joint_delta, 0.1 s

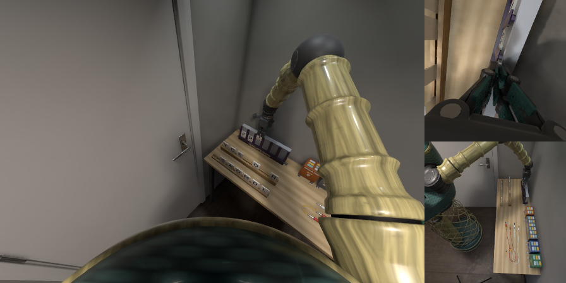R joints 109 3 -5 71 7 -37 121, 893 -299 933, 1 0 -100, 76 -65 0, 4. Torso joints 845. Base. Head 2 48. Camera 130 2 1691, 67 2 -74, 3 -100 0

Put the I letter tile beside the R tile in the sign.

R498500500498500500500496 B500500500
